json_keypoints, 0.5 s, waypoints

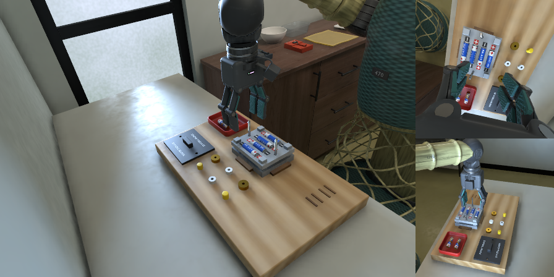R 744 99 158, 0 0 -100, 98 19 0, 70. Camera 982 591 504, -22 -77 -60, -93 35 -11
{"arm": {"points": [744.0, 99.0, 278.3, 700.3, 90.9, 158.2, 788.6, 107.6, 158.5]}}

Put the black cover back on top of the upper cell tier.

{"arm": {"points": [852.1, 3.5, 265.4, 825.5, -1.5, 145.2, 879.8, 8.7, 145.5]}}
